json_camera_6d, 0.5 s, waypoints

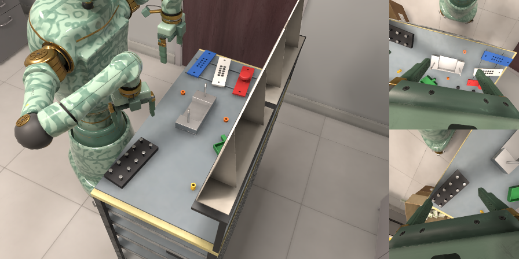R -194 -39 1051, -5 63 77, 91 -30 30, 110. L -80 -278 1143, -5 63 77, 41 -69 59, 110. Base. Camera 984, 4 -63 -77
{"right": {"position": [-0.194, -0.039, 1.051], "rotation": [-0.418, -0.716, 0.559, 0.907, -0.298, 0.297], "gripper": 0.110}, "left": {"position": [-0.080, -0.278, 1.143], "rotation": [-0.909, -0.348, 0.230, 0.415, -0.692, 0.591], "gripper": 0.110}, "base": [0.000, 0.000, 0.000]}

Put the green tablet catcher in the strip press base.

{"right": {"position": [-0.125, -0.039, 1.079], "rotation": [-0.420, -0.657, 0.626, 0.908, -0.301, 0.292], "gripper": 0.070}, "left": {"position": [-0.040, -0.288, 1.191], "rotation": [-0.786, -0.502, 0.362, 0.617, -0.592, 0.519], "gripper": 0.076}, "base": [0.000, 0.000, 0.000]}
